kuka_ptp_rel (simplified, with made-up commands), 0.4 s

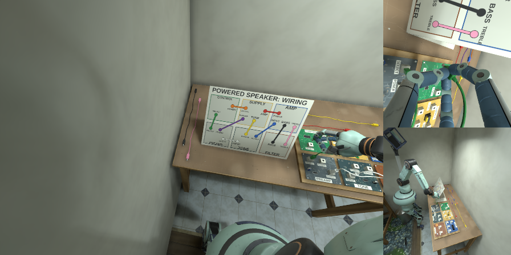R joints 44 33 114 70 44 -96, 452 -227 165, 53 35 -77, 85 -21 49, 4, tips 0 -4 143, 11 5 146, -12 5 146. Torso joints 316. Base. Camera 37 224 754, 53 11 -84, 20 -98 0

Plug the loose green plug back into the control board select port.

PTP_REL {A1 0.76, A2 6.88, A3 -8.56, A4 1.78, A5 -0.84, A6 -28.13}
GRIP(0.0)
